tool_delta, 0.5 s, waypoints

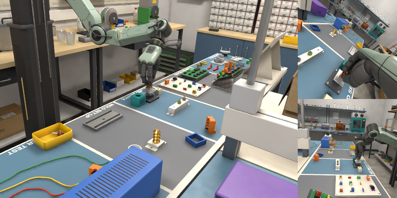R 31 443 1172, -2 100 -6, -50 -6 -87, 7, tips 18 41 148, 31 67 149, 8 66 149, -13 51 67. Camera 1412, 3 41 91, 100 -6 0

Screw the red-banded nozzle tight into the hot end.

R500500499500499502513t501493500i500510500m500510500r500499503
